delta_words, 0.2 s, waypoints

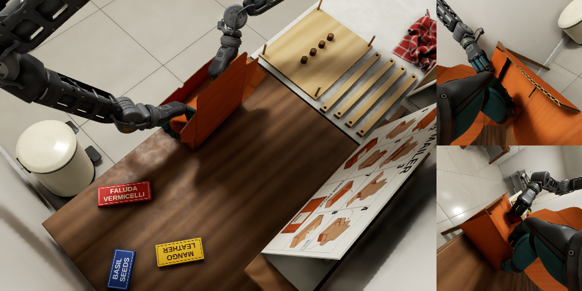R -47 1020 539, 47 85 -22, 60 -13 79, 39, tips 15 20 124, 20 74 125, 4 74 125, -13 75 121. L 78 1044 707, 33 87 -38, 71 4 71, 0, tips 15 -33 123, 21 -45 124, 3 -45 123, -12 -45 121. Base. Camera 1079, 5 90 43, 100 -5 0

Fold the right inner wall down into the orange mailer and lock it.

R left 2 down 18 near 4 tipaway 0 close 9t500506500i501499500m500495500r500493500 L down 2 away 1 tipaway 0t509471488i497518490m502510494r500502499 B500500500
